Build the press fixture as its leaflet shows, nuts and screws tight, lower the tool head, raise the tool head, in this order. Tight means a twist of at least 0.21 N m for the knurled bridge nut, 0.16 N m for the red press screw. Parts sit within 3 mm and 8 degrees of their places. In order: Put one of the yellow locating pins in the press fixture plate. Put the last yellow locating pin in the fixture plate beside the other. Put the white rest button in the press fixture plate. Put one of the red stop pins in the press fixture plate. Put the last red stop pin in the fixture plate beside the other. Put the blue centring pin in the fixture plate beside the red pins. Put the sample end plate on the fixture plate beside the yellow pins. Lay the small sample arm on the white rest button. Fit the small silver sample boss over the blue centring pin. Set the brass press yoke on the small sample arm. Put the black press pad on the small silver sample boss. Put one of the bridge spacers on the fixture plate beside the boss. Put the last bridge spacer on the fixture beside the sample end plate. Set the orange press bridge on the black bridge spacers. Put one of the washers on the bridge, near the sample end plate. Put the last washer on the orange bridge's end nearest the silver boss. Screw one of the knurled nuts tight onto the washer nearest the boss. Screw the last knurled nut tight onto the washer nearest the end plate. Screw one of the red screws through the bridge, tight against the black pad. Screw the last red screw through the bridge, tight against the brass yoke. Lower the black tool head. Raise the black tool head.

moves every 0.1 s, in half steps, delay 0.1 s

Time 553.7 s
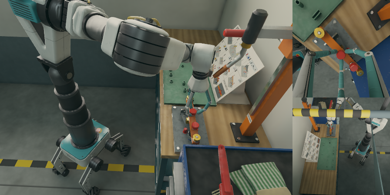C547 R556669391506600494546492412036t500476699i521512699m478513699e495551337

R498496501492354511500t500498501
R498498501492354511500e508494507
R498498501491354509500
R496498502491354509500
R496498502491354509500e505494506
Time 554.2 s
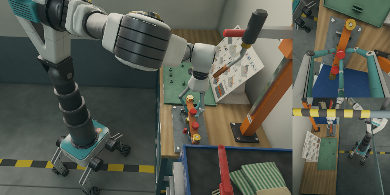C547 R556669391506600493600494496041t500473700i523513699m477514699e496548338

R498498501492354511500
R498498501492354511500
R498496501492354511500e507494506
R498496501491354509500
R498498501491354509500
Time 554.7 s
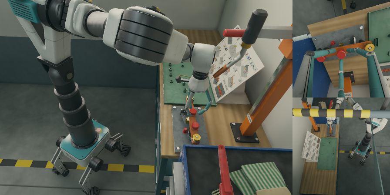C547 R556669391506600494554502584041t500473700i523513699m477514699e497546339

R498498501491354509500e509496509
R498498501492354511500
R498498501492354511500e504498505
R498496501493378508500
R496498502495422504500
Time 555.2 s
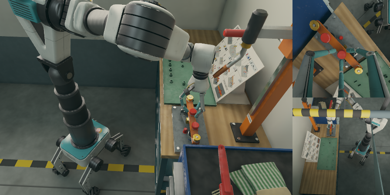C547 R556669391506600494455508589041t500473700i523513699m477514699e497545341

hold
hold
hold
hold
R498496501500502500500t500503500i498499500m502499500
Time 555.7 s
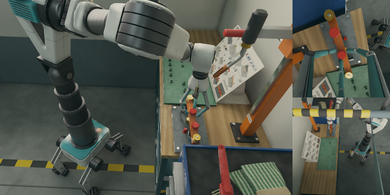C547 R556669391506600494435509576041t500473700i523513699m477514699e497544341

Rt500505500i496498500m504498500
R498496501500504500500t500505500
R498498501502506499500t500505500i497498500m504498500
R498498501501512497500t500505500i497498500m503498500
R498498501501522497500t500505500i501500500m503498500
R498498501503558496500t500501500m504498500
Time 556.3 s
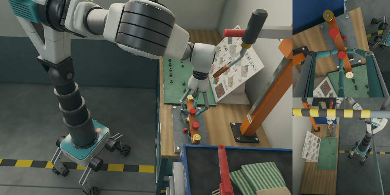C547 R556669391506600494439509579030t500480700i520511699m482511699e497544341

R498498501506598495500t500505498i494497498m505497498e503514496
R496498502507628492500t500516494i479489493m518489493
R496498500508640489500t500524491i470484488m526484488
R496496502508644489500t500522492i474486490m524484490e499516494
R499496503508644489500
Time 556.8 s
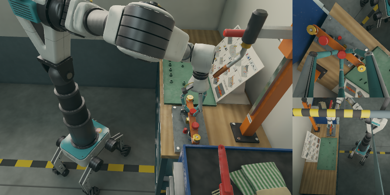C547 R556669391506600494509506599025t500483699i519510699m485510699e497546340

R499496503509646491500t500522492i473485489m525483489
R499496503509646491500t500525490i469483487m528481486e503518496
R500496504508646489500t500528489i465481485m531479484
R500496504508646489500t500530488i464480483m533478482
R502496504508646489500t500529488e500514496
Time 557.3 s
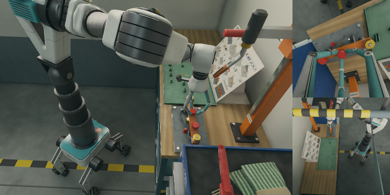C547 R555669391505600493590498543025t500483698i518510699m485510699e496548339

R502496504510644489500t500529489
R504496503507632488500
R504494503506616490500i462482483m532476482e500514496
R504494505505594491500i460485483m529473483
R507494506506574493500i457488482m526471483
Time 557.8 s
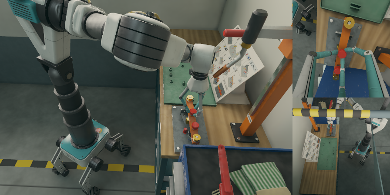C547 R554669390505600494588493453025t500483698i522505699m490513698e495550337

R507494506504546494500i456489482m524470483
Ri455491482m523468483
R509494505500510496500i454493482m521465483
Ri455495482m521463483
Ri460496483m525462481
